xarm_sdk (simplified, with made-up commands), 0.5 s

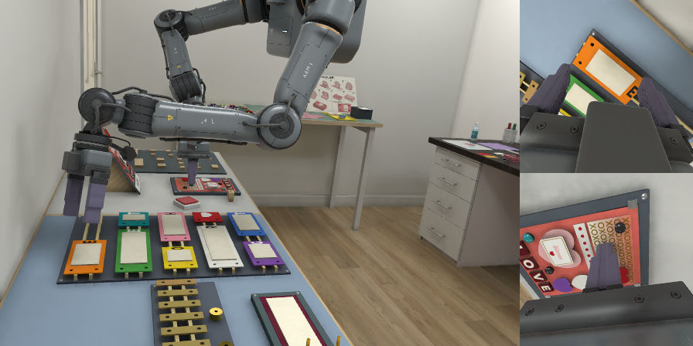R 295 -78 852, 0 0 -100, 100 0 0, 0. L 566 390 926, 13 30 -95, 45 -87 -21, 94. Base. Camera 475 1272 1276, -27 -92 -27, -96 25 10
right.set_servo_cartesian([294.9, -78.4, 851.8, -179.8, 0.0, 89.8])
right.set_gripper_position(0)
left.set_servo_cartesian([566.5, 390.2, 926.4, -167.5, -14.3, 24.0])
left.set_gripper_position(850)
base.move(0.0, 0.0, 0.0)

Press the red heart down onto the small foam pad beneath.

right.set_servo_cartesian([306.3, -127.0, 851.7, -180.0, -0.1, 89.7])
right.set_gripper_position(3)
left.set_servo_cartesian([566.5, 390.1, 926.5, -167.5, -14.3, 24.0])
base.move(-0.2, -0.2, 0.0)
